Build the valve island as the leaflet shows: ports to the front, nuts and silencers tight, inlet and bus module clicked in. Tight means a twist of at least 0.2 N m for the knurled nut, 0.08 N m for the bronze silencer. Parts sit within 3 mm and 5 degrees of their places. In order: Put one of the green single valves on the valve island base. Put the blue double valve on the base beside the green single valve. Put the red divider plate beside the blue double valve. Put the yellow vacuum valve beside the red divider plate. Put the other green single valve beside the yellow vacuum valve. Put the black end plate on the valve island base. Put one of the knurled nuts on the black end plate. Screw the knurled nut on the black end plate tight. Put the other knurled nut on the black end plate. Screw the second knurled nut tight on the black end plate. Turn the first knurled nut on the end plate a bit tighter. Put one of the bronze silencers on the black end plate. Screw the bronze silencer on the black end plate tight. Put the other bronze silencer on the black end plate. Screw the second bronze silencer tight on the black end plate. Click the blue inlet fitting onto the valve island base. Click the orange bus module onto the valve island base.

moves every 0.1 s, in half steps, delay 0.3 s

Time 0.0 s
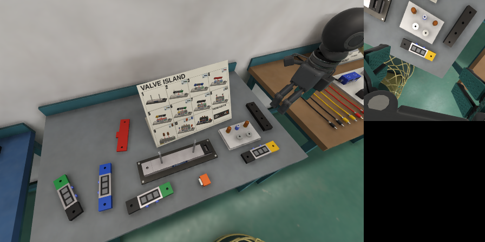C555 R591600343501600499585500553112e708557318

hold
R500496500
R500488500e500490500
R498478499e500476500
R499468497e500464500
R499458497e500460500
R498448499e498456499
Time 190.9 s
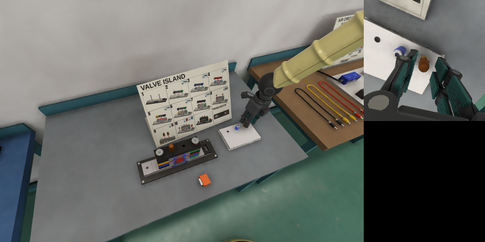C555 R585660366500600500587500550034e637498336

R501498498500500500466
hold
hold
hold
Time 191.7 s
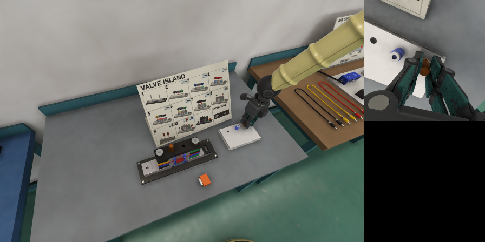C555 R585662366500600500587500550016e635499337

R499498497
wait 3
R498490499
R499478497
R494464494500494500500
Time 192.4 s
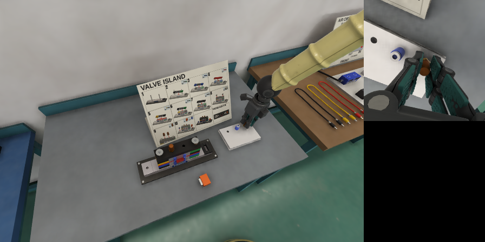C555 R584662366500600500587500550016e635499337

R485452490500482500500e528482481
R461440479501454498500e537484482
R438434467501428498500e536492488
R426438460500414500500e530502496
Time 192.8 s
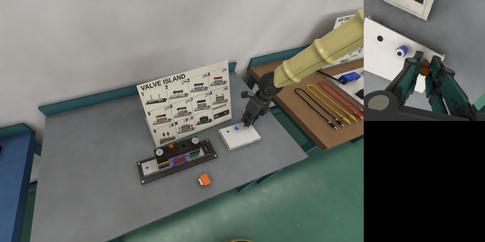C555 R583657365500600500585500553016e637496335

R421446457500410500500e524512506
R422454455500408500500e516522516
R421460457499406502500e506526519
R421464457499406502500e496526520
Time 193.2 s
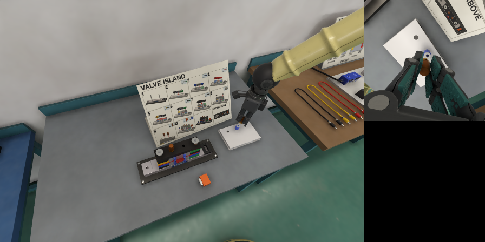C555 R570643358501600500545500589016e644494332

R422464455500406500500e488526523
R422464455502406501500e479524523
R421468457499408502500e471522521
R421470457499408502500e462522520
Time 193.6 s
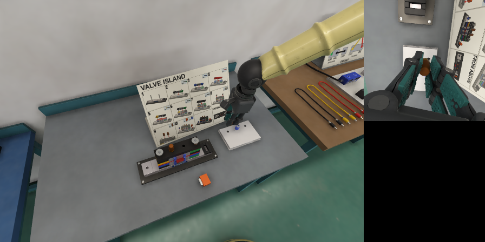C555 R553635349501600500475500597016e644499335

R421472457499406502500e456520517
R422476455499406502500e448516515
R423482454500408500500e442516514
R422488455502408501500e436516513
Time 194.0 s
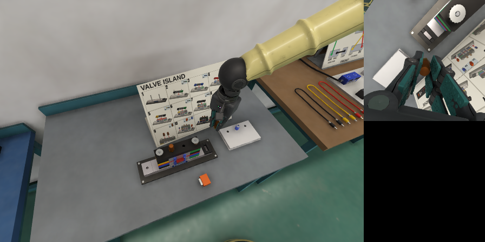C555 R536628340501600501418500558016e637503339

R422496455499406502500e433518511
R423508454499408502500e426524510
R429520459499414502500
R450530471499440502500
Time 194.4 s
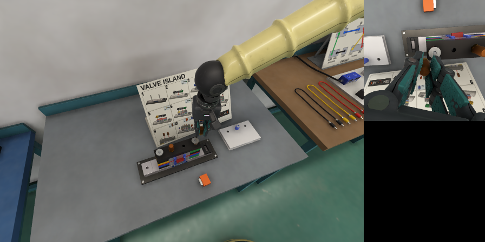C555 R518625330501600501400501491016e624506342

R475532484499470502500
R492522493499488502500
hold
hold
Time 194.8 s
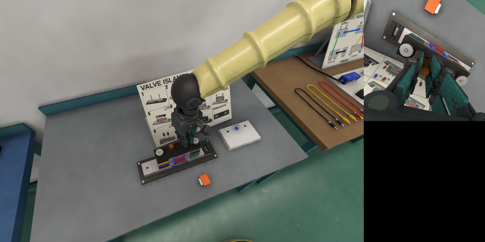C555 R505629322501600500419501441016e609510344

hold
R500502500502464501500
R500504500502426501500e509528516
R502504501501414498500
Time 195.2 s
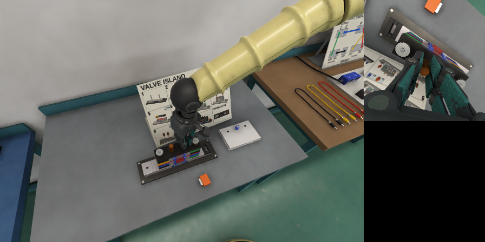C555 R505631322500600500421500438016e607512344

R501504503500414500500
R498504499500414500500e511530517
R501504498502420501500
R500510500502450501500
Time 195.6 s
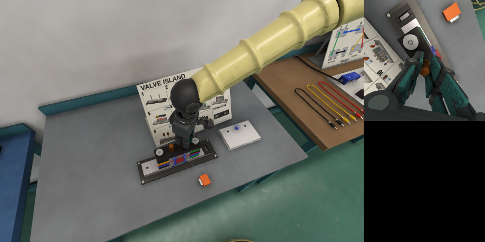C555 R505632322500600500462500408016e608516347

R500514500500482500500
R498510499
hold
hold
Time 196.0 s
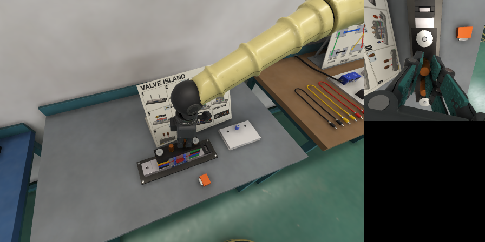C555 R505634322500600500508500400016e610521349

R500502500500544500500e496492495
R501502498500586500500
R501502498500604500500e488474484
R499502497498606499500
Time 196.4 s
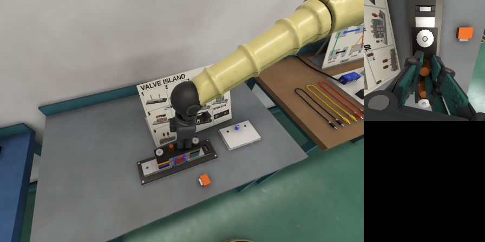C555 R505635322500600500504500400016e609521350

R499502497497608501500e484470482
R499502497499608502500
R499502497498608499500e483466477
R499502497498608499500
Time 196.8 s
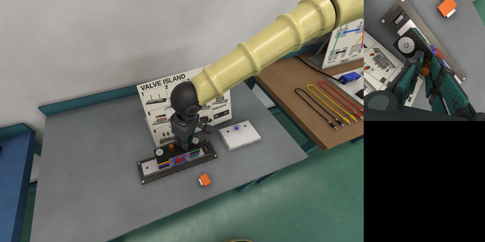C555 R505635322500600500434500425016e607516346

R499502497499608502500e479464472
R499502497499610502500
R499502497497612501500
R499502497498612499500e467456460
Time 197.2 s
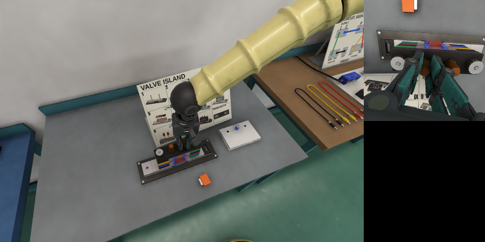C555 R505635322500600500400500497016e603508341

R499502497498612499500
R499504497498614499500
R499504497498616499500e453452440
R499504497500618500500
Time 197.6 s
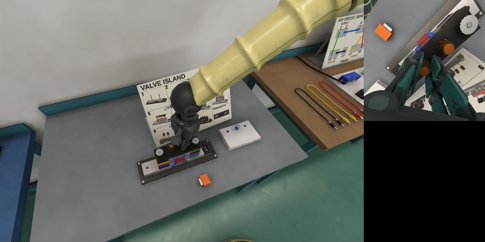C555 R505635323500600500431500572016e597499333

R499504497498618499500e445456434
R499504497498618499500
R499504497498618499500e442466427
R499504497499618497500
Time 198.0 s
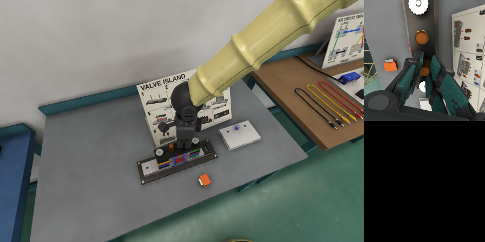C555 R505635323499600500512500599016e587488320

R499504497498618499500e442478427
R500504496498618499500
R502506496498618499500e442486430
R500506496498618499500
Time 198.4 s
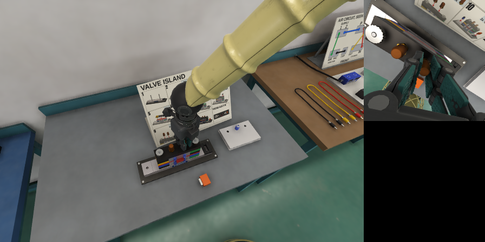C555 R505634323500600500585500553016e575480305

R500506496499618497500
R500506496499618497500e443500433
R500506496498612499500
R502506496498572499500
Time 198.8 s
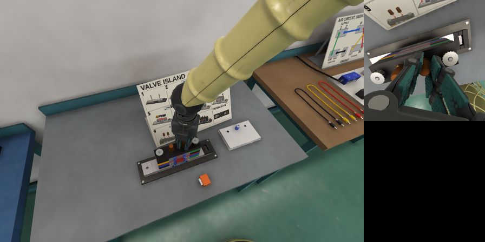C555 R505634323499600500595501467016e564476290

R502506496499526497500
hold
R502506496498500499500
R500506496498500499510
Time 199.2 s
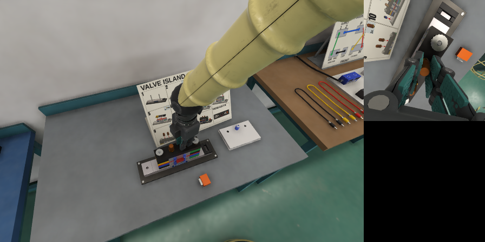C555 R505634323499600501555501417016e555476277

R500506496498498499509
hold
hold
R501498498500494500500
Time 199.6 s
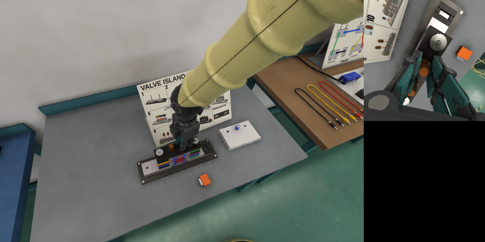C555 R505635322500600500554500416026e554476277

R500498500500458500500
R500500500502416501500
R502500501502394501500
R500498500500388500500
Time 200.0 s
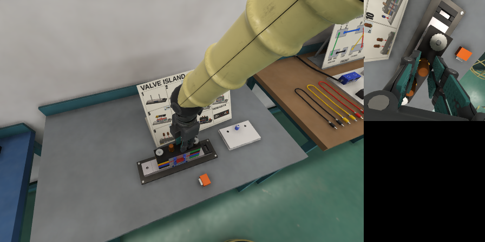C555 R505635322500600500559500420025e554476278

R498498499501390498500e551508569
R498500499502390501500
R500500500500390500500
R502498501500390500500
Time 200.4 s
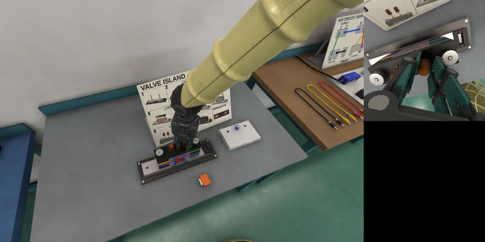C555 R505635322500600500599500486025e563476289

R500498500500390500500
R499498497500390500500e553530570
R498500499502390501500
R500500500502390501500e553540570
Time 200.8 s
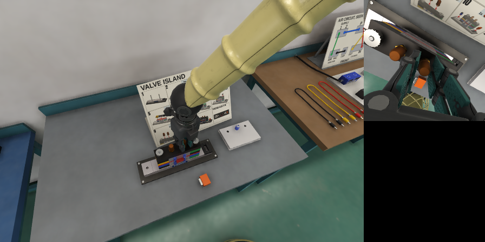C555 R505635322500600500577500564025e574479304

R500498500500390500500
R500498500500392500500
R500500500502392501500e544548558
R499500497502390501500
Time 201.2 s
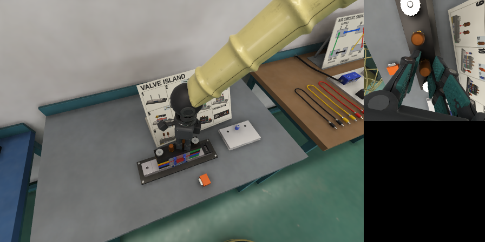C555 R505635322500600500503500600025e585487319

R499498497500390500500
R500498500501390498500e534550546
R500500500502390501500
R500500500500390500500
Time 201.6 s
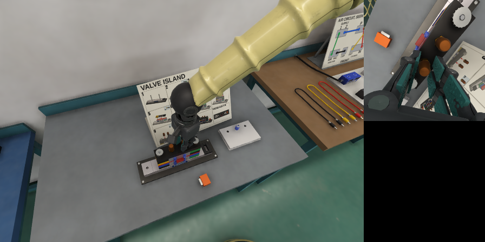C555 R505635322500600500428500570025e595497332

R500498500500392500500e523542533
R499500497502396501500
R501500498502422501500e515530519
R500500500500458500475
